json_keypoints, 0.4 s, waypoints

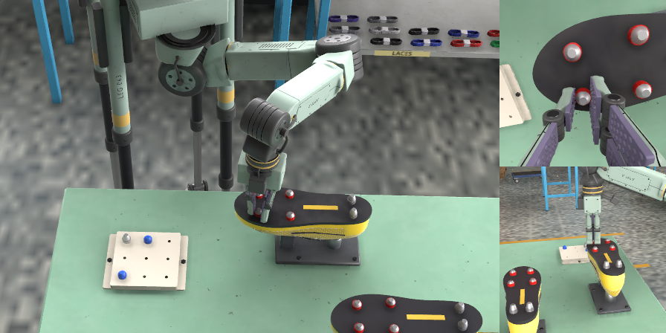R 653 19 157, -1 0 -100, 54 84 0, 15. Base. Camera 1589 -390 1460, -61 25 -76, 34 94 4
{"arm": {"points": [653.5, 18.6, 276.9, 643.4, 3.9, 156.9, 662.4, 33.6, 156.8]}, "base": [0.0, 0.0, 0.000]}

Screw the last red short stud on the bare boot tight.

{"arm": {"points": [654.1, 18.0, 276.9, 642.9, -2.0, 156.9, 664.2, 38.2, 156.8]}, "base": [-0.1, -0.2, 0.000]}
